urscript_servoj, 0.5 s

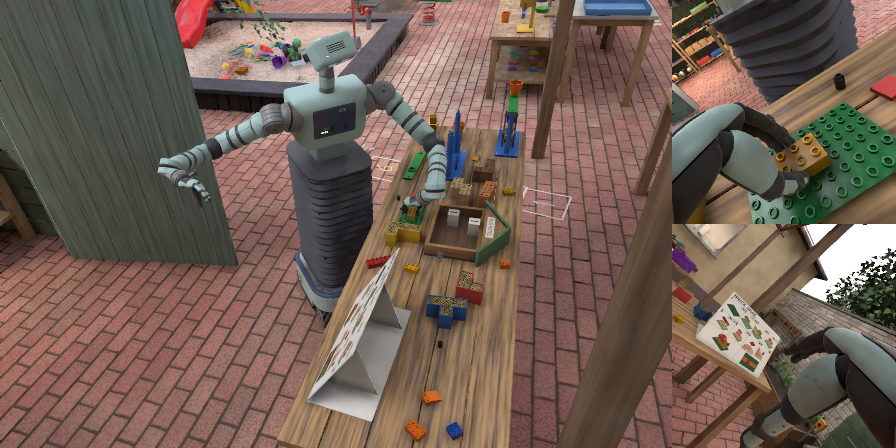R joints -30 53 58 92 151 -78 -43, 298 -600 1003, 57 23 -79, 73 29 61, 81, tips 13 -10 103, 18 89 104, 3 90 105. L joints 53 36 -47 71 141 -131 -39, 421 187 770, -25 20 -95, 66 75 -1, 26, tips 13 -20 104, 19 -59 105, 6 -58 105. Torso joints 223. Base. Camera 1854 -663 1946, -76 27 -59, 39 92 -7
servoj([-0.5228, 0.9300, 1.0204, 1.5989, 2.6379, -1.3633, -0.7431]) # right
rq_move(0) # right
set_thumb([0.013, -0.010, 0.103]) # right
set_index([0.018, 0.089, 0.104]) # right
set_middle([0.003, 0.090, 0.105]) # right
servoj([0.9169, 0.6361, -0.8118, 1.2442, 2.4582, -2.2932, -0.6762]) # left
rq_move(173) # left
set_thumb([0.013, -0.020, 0.104]) # left
set_index([0.019, -0.059, 0.105]) # left
set_middle([0.006, -0.058, 0.105]) # left
set_torso([0.223])
set_base([0.000, 0.000, 0.0000])

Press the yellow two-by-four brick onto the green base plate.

servoj([-0.5216, 0.9326, 1.0184, 1.6011, 2.6341, -1.3588, -0.7411]) # right
servoj([0.8994, 0.6111, -0.8027, 1.2017, 2.4165, -2.2848, -0.7182]) # left
rq_move(221) # left
set_thumb([0.016, -0.047, 0.095]) # left
set_index([0.018, -0.046, 0.102]) # left
set_middle([0.004, -0.046, 0.100]) # left
